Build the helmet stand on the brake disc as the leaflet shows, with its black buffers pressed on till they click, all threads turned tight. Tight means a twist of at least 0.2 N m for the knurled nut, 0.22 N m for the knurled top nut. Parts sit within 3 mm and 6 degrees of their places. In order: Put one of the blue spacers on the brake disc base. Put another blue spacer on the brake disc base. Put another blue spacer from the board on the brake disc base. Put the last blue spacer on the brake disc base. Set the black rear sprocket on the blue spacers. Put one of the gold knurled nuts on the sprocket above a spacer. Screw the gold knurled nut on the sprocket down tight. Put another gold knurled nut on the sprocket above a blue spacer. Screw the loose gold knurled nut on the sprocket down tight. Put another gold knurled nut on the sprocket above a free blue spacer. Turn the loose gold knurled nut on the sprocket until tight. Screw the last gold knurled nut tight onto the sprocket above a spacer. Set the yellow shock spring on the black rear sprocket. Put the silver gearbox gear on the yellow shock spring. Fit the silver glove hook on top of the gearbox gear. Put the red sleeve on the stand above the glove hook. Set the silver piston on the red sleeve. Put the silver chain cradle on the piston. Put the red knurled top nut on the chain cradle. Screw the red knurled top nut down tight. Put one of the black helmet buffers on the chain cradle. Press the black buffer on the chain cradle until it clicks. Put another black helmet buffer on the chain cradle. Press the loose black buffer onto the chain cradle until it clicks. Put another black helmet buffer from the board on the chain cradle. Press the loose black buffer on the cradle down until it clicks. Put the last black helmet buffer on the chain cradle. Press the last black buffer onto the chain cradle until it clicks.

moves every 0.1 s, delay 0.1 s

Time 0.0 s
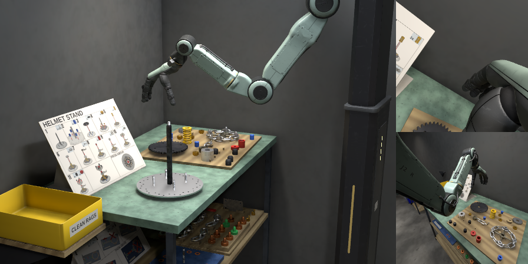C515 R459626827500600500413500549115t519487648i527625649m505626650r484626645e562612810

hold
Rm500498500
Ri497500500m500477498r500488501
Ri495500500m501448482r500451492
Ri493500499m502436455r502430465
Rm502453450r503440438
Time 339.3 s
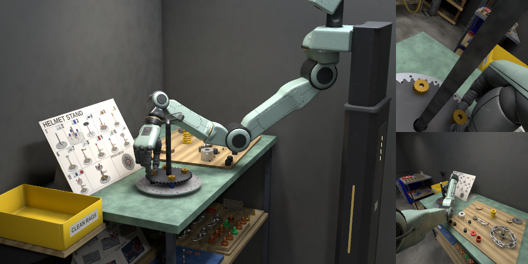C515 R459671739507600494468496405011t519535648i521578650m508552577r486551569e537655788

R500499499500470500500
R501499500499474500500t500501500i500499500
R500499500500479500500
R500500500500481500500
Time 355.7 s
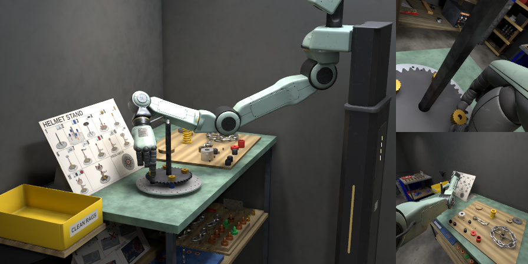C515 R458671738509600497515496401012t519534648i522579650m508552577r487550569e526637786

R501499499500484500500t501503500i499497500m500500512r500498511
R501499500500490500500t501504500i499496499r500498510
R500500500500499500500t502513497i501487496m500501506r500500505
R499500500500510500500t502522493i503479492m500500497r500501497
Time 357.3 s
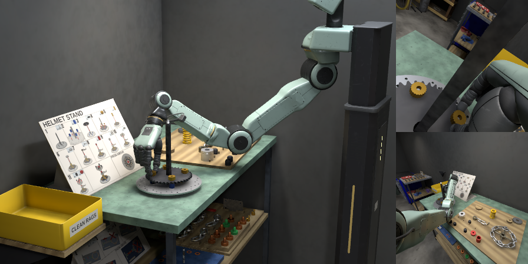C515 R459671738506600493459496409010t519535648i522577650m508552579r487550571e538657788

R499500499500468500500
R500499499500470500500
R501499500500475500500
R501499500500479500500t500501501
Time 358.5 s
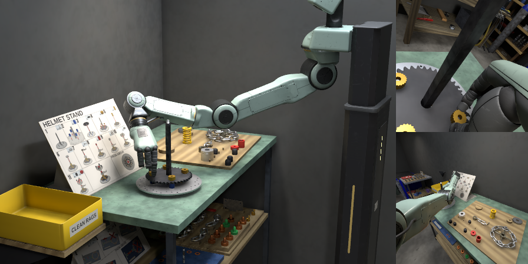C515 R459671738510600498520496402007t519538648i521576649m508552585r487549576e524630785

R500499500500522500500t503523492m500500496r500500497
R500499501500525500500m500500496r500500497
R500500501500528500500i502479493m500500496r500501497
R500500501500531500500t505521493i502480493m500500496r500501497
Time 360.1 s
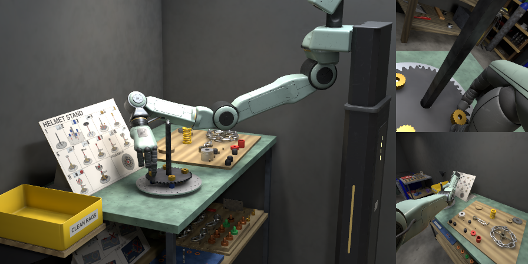C515 R458671738509600498525496403011t518535648i522578649m508552581r487549572e524632785

R500499500500493500500t503521494i502482495m500501501r500501500
R500500500500503500500t503525492i503479494m500500496r500500496
R500500500500513500500m500500496r500500497
R500499500500517500500m500500496r500500497
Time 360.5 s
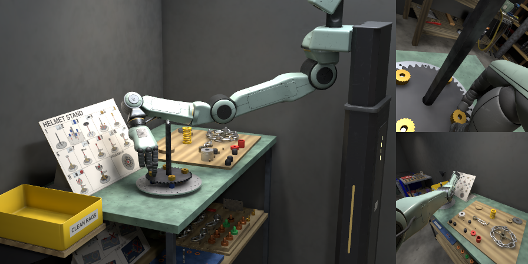C515 R458671738510600499529496404008t519538648i521576649m508552583r487549574e522625784

R500500500500518500500i503480493m500500496r500501497
R501500500500521500500m500500496r500501497
R501500501500524500500m500500497r500501497
R500500501500527500500
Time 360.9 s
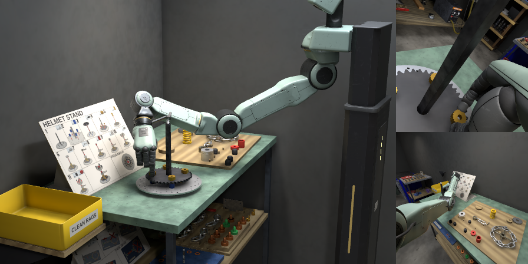C515 R459671738509600496499496400008t519538648i521576649m508553579r487550571e528641787

R500500501500530500500m500501498r500501498
R500500501500532500500t502519494i502484495
R500499500500523500500t501507498i501494498m500501500
R500500500500510500500t500499500i500501500m500499501r500499501
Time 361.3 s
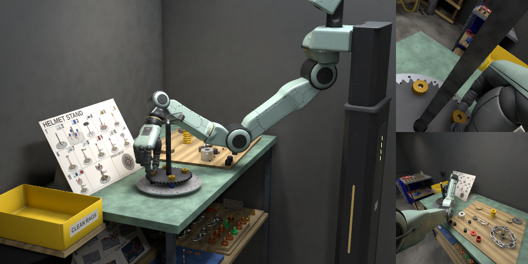C515 R459671739506600493456496410008t519538648i521576649m508554576r487551568e537655788

R499500499500490500500
R499500499500473500500i500501500
R499500500500468500500t500501500
R500500500500470500500
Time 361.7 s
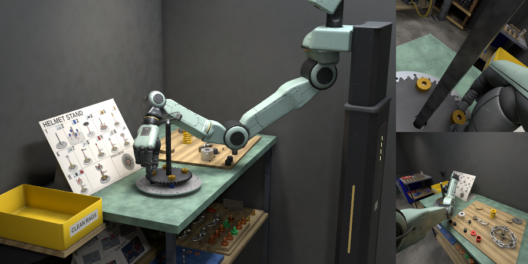C515 R458671738507600494476496403011t519535648i521578649m508553578r487550569e535652788

R501499499500472500500
R501499499500476500500i500499500
R500500500500480500500t499501499
R499500500500482500500
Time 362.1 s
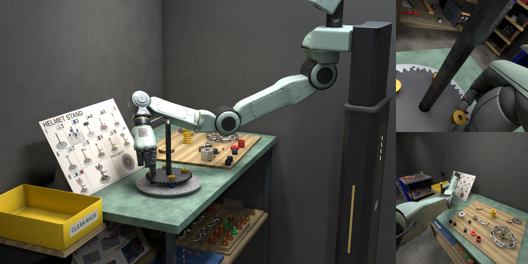C515 R459671738509600498515496401011t519535649i521578649m508552577r487550569e526637786

R500499499500485500500t500499500i499503501m500500512r500499510
R501499499500490500500t502508499i501494499m500500511r500499509
R500500500500499500500t502518496i502485496m500501505r500500504
R499500500500509500500t503525492i504477492m500500496r500500497
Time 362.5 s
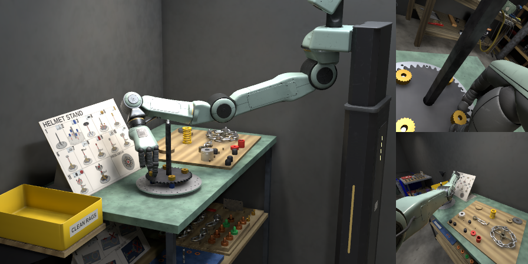C515 R459671738510600499534496406009t519536648i521577649m508552587r487549578e522624784

R500500500500515500500i503480493m500500496
R500500500500517500500t503524492i504479493m500500496r500500497
R500499500500520500500i503479493m500500496r500500497
R500499500500524500500r500501497
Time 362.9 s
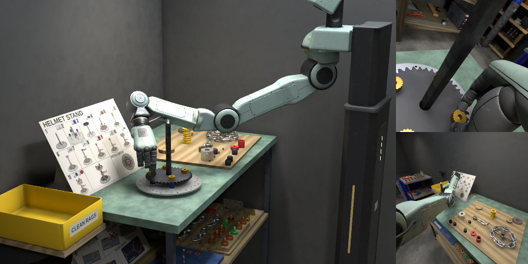C515 R458671738509600498512496401007t519538648i522576649m508553582r487549573e525635786

R500500501499526500500m500500496r500501497
R500500501499529500500t503523493i503481494r500501497
R500500501500532500500
R500500500500526500500t503521493i503482494m500501498r500501498
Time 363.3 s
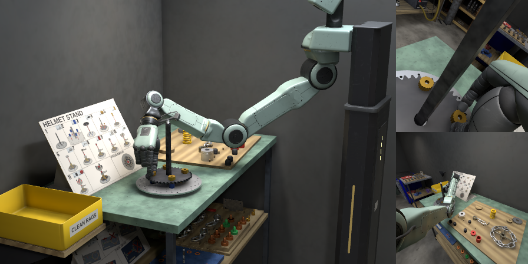C515 R459671739507600493470496405007t519538648i521576649m508553578r487550569e534651788

R499500500500513500500t503519494i503483495
Rt503518494i502485495r500502499
Rt503517495i502486496
Rt503516495m500501500
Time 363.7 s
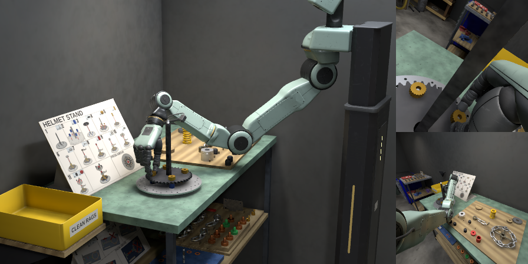C515 R459671739506599492453496412008t519538648i521576649m508553576r487552568e538657788

R499500500500500501500t501508498i501493498
R499500500500502501500t499500500i500499500m500499500r500499500
R499500499500495500500i500501500m500499500
R499500499501478500500t500500499
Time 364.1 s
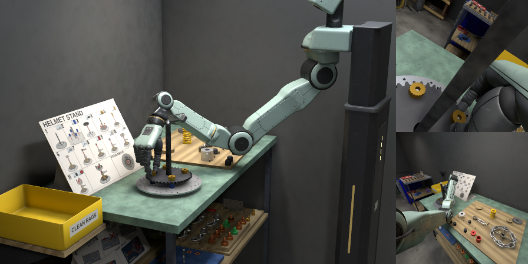C515 R459671739505600492453495412010t519536649i521577650m508554576r487552568e539658788

R499500500501468500500t500500499i500501500
R499500499500468499500i500501500
R500500499499471499500
R501499500499475500500
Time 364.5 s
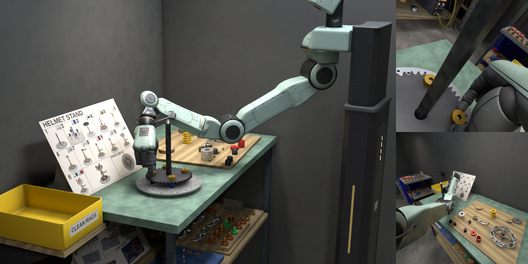C515 R458671738509600496495496400012t519535648i521579650m508553576r487551568e531646787

R501499500500479500500i500499500
R500499499500481500500i500498500
R500499499500483500500t500499501i499500501m499499514r500497512
R500499500500488500500i499499500
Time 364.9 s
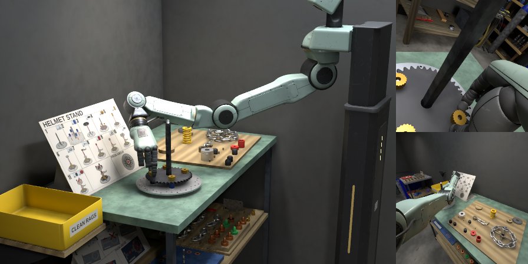C515 R459671738510599498527495404012t519535648i521578650m508553576r487551568e524631785

R500500500500496501500t501509498i501491498m500500509r500499508
R500500500501507501500t502521494i503480494m500501498r500501498
R500501501501514500500t503525492i504477492m500500496r500500496
R500500501500517500500t503523493m500500496r500500496
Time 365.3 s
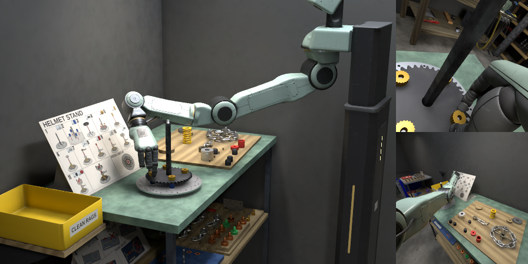C515 R459671738509600499526497404008t519537648i521576650m508552586r487549576e523627784

R500500501499519500500t503521493i503480493m500500496r500500497
R500500501499522500500t503520494i503481494m500500496r500500497
R500500501500524500500t503519494i503483494m500500496r500501497
R500500501500526500500t502517495i502484495m500500496r500501497
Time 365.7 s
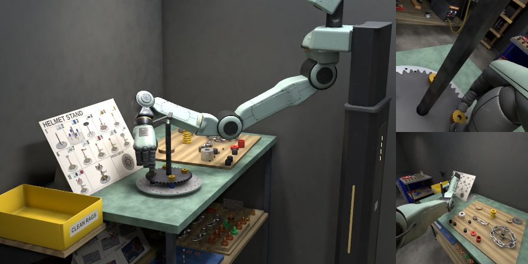C515 R458671738508600496496496400008t519537648i521576650m508552581r487549572e528642787

R500500501500530500500t502516495r500501497
R501500501500531500500t501511497i501489497
R500500501500521500500t500503499i501497499m500500501r500500501
R500500500500506500500t499500500i501500500m500500502
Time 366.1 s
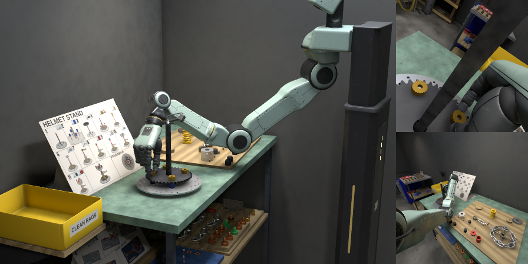C515 R459671739506600492455496411008t519537648i521576650m508552578r487550569e537656788

R500500499500486500500t500499500i501500500
R499500499500470500500i500501500
R499500500500467500500t500499500
R500499500500470500500i500501500
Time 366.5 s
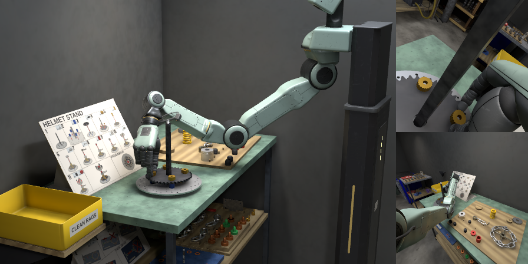C515 R458671738507600494479496402011t519535648i521578650m508552580r487550571e534652788

R501499499500473500500
R500499499500478500500
R500500500500481500500
R500500500500482500500t500501500i499500500m500500510r500499509
